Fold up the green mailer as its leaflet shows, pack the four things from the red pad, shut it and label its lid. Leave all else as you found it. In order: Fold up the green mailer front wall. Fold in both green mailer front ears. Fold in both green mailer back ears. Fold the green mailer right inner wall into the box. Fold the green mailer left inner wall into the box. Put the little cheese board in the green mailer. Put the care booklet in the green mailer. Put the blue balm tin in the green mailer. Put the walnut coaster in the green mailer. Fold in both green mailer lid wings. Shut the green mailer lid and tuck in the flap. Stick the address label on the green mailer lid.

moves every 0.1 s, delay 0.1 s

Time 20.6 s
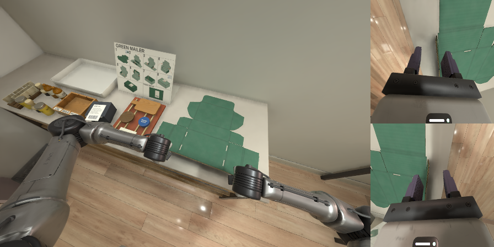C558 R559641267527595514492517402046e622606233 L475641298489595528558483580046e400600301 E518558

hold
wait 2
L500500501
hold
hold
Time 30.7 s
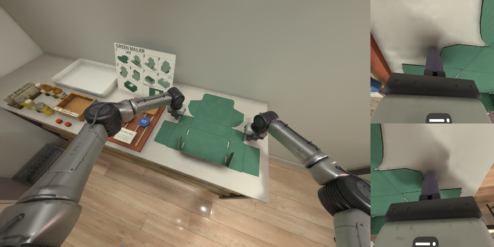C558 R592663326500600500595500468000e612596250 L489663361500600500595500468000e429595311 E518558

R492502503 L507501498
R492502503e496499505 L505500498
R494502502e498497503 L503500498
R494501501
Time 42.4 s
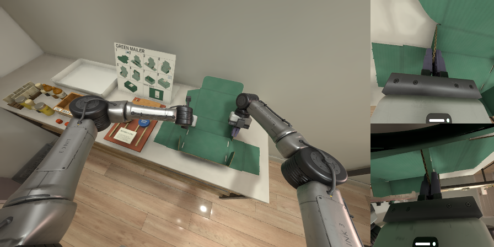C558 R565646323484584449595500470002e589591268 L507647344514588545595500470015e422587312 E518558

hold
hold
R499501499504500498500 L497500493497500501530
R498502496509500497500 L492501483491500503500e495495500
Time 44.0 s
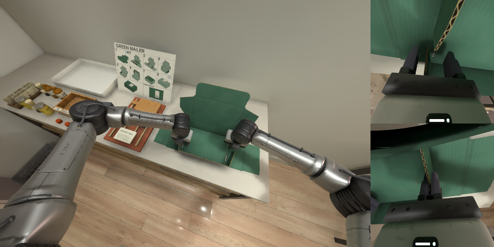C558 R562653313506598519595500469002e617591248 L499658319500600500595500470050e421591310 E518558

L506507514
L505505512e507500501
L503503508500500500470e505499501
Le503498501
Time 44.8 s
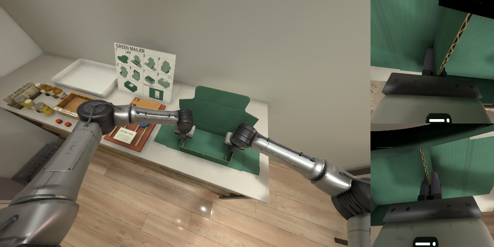C558 R562653313507598521595500470002e617591248 L501660325500600500595500470003e424591311 E518558

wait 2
R500500500501500500522 L500503500
R500498500 L500506500
R499489498 L500508500
R499478495500500500500 L499510500
R503469491499500502500
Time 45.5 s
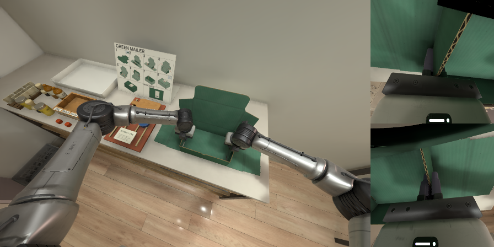C558 R562647311507598521595500470017e618589247 L502661326500600500595500470003e424592311 E518558

R512469486497500504500e516480487
R525475481494500508500 L499511498500500499500
R537483479492499511476 L499510498499500497500
R543490478491499513500 L499510498499500495500
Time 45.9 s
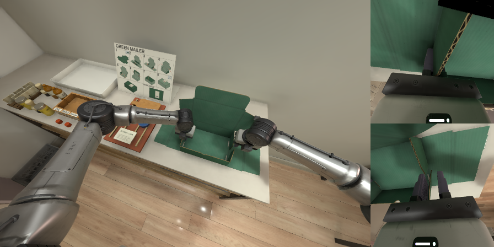C558 R571638305497599513595507470024e627583237 L502660326502600499595498469003e424592311 E518558

R543494479493499515500 L499510498498499494500
R540504481498499518500 L499510498498499493500
R538513484503500520500 L499510498498500493500
R537517486506500522500 L499510498498500494500
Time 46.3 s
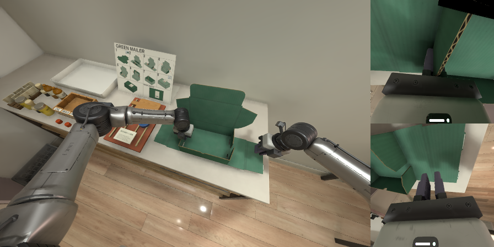C558 R589639297471595509591531471004e636585219 L501660326511599496595489470003e419593310 E518558

R536518487507500521500 L499510498499500496500
R528521489505500514500
R519525492503500506500e501508489 L500510498500499499500
R509525496500500500500e499505499
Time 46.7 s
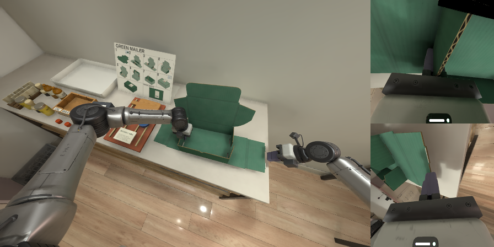C558 R601648293451586516581552474000e639590207 L501660326514599495594485470003e418594309 E518558

R503521498499500496500
R493513502499500496500
R487505503
R487491503501500503500
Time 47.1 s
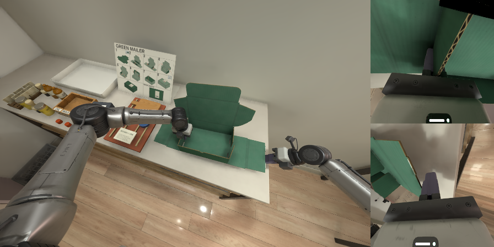C558 R599653294454587515583549473000e638592210 L501660326514599495594485470003e418594309 E518558

R491479502502500507540
R494476501503500510540
R493477501504500511540
R489481502503500511540
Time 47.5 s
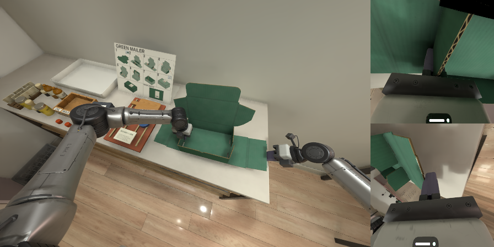C558 R595643295441579519575562476001e638591208 L501660326515599495594484470003e418594309 E518558

R484485504503500509540
R479492506502500505540
R477500506500500502540
R477510506500500500540e496503512
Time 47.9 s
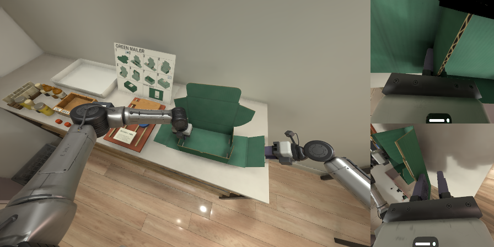C558 R589640298436574521570567477033e638592210 L501660326512599496595487470003e418594309 E518558

R479516505
R489511502500500500500
hold
hold
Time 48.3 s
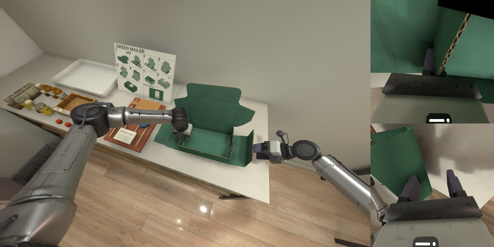C558 R583644299436574521570567477064e636593213 L501660326513599496594486470003e418594309 E518558

hold
R491506501500500501500
R482510503501500503500
R479515504
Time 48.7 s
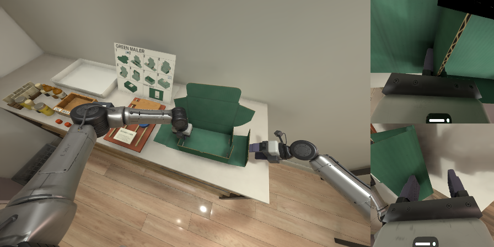C558 R580645300434572522568569477064e635595214 L501660326513599496594486470003e418594309 E518558

R481517504
R480514504
R480509505500500500500 L501510496500500499500
R486503503501500502500 L501511496501500501500
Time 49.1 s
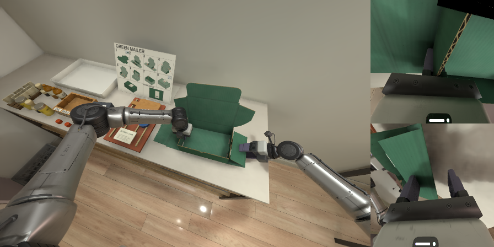C558 R572650303433571522568570478064e633599219 L501660326513599496594486470003e418594309 E518558

R494498500502500504500 L501511496502500505500
R498494499502500506500 L501511496502500507500
R498492499502500506500 L501511496502500507500
R494489501501500504500 L500511496502500506500
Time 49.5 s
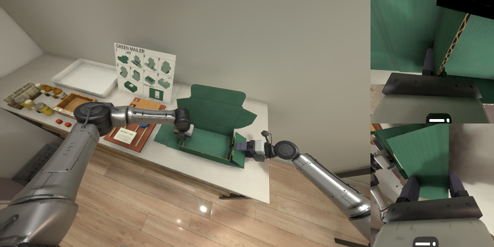C558 R570648304428565524562576480064e632601218 L501660326505600498595495470003e422593310 E518558

R489487502500500501500 L500511496502500505500
R483486504499500497500
R477488506498500495500e497487518
R477493506498500494500
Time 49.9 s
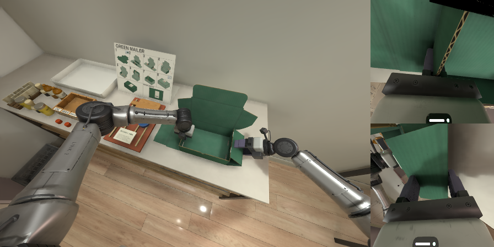C558 R562642306431569523565573478064e631598222 L501660326501600500595499469003e424592311 E518558

R480496505498500493500
R481500504496500489500
R484503504494499484500
R489505502493500479500
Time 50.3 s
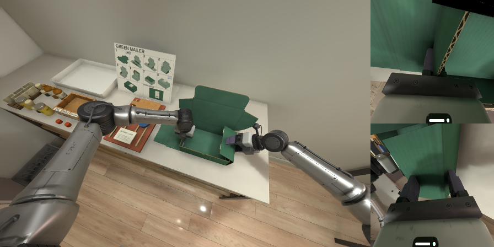C558 R556642308443580518576560475064e628593232 L501660326500600500595500469003e424592311 E518558

R493507500492500476500
R496508499491500474500
R497508499491500473500e477480535
R498509499491500473500e473483535
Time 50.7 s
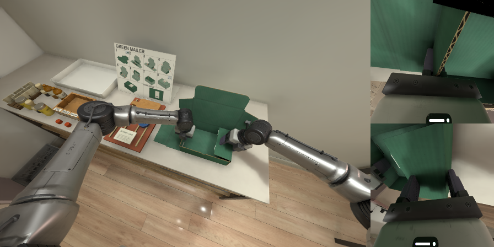C558 R553645309476597508592525470064e620585246 L501660326500600500595500469003e424592311 E518558

R500510499491500475494e472487532
R502512498494500483500
R504513497497500491486
R506515496497500494500
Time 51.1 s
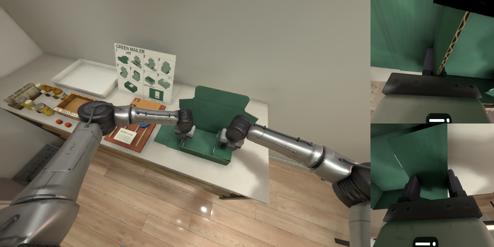C558 R554649309503600500595497469051e611582255 L501661326500600500595500470003e424592311 E518558

R504519495497500494491
R506518495498500494500
R506519494498500494493
R507516494498501494496
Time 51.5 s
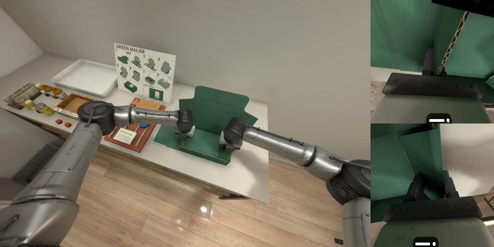C558 R557654308512599496594487470037e609583257 L501661326500600500595500470003e424592311 E518558

R505515495498500495490
R505510495
R506506495499500499471
R507505494
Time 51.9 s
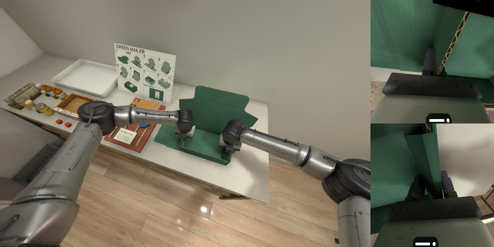C558 R559657307516599495594483470036e608584257 L501661326500600500595500470003e424592310 E518558

R509505494
hold
R504506495499500499500
R500507496501500503500 L499511496500500500500
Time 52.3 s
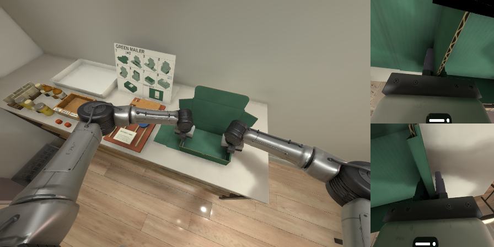C558 R560656307513599496594486470015e610584255 L501661326500600500595500470003e424592311 E518558

R500507496501501505500
R499508496501501506500
R499508497502500505500e505505494
R499508496501500502497e501501499
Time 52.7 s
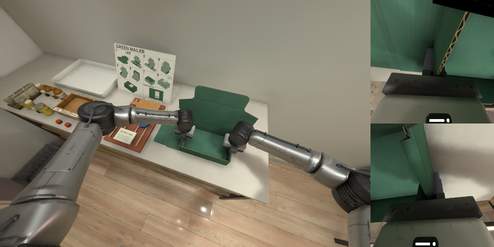C558 R560657307500600500595500470009e614586251 L501661326500600500595500470003e424592311 E518558

hold
hold
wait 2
R499508496
R499509496
